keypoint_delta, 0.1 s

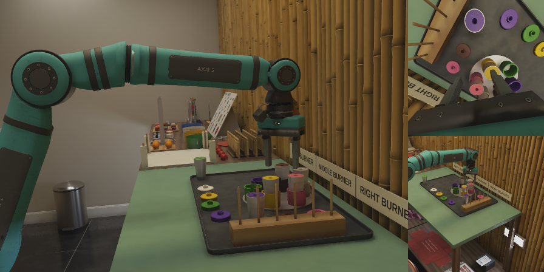R 189 229 934, 0 100 0, -83 0 56, 63. Base. Camera 1168, -1 15 99, 100 6 0

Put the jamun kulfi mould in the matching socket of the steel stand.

R448501449499501500499501500 B500500500
